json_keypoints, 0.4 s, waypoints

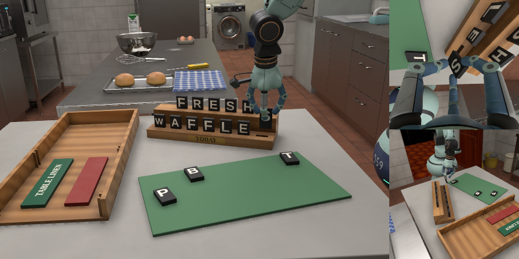R 371 -160 120, -7 -22 -97, -29 -93 23, 33, tips 0 -21 145, 23 11 146, -25 12 146. Base. Camera 596 841 481, -2 -93 -37, -100 4 -4
{"arm": {"points": [379.8, -133.8, 237.2, 378.9, -134.9, 114.2, 363.5, -184.6, 126.4], "thumb": [0.0, -21.4, 144.6], "index": [23.4, 10.6, 146.2], "middle": [-24.6, 11.5, 146.5]}, "base": [0.0, 0.0, 0.000]}

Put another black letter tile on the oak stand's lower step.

{"arm": {"points": [380.3, -165.5, 223.5, 377.7, -178.5, 102.7, 364.4, -213.5, 113.0], "thumb": [0.0, -21.7, 145.1], "index": [17.0, 9.9, 144.6], "middle": [-18.4, 10.8, 145.0]}, "base": [0.0, -0.2, 0.000]}
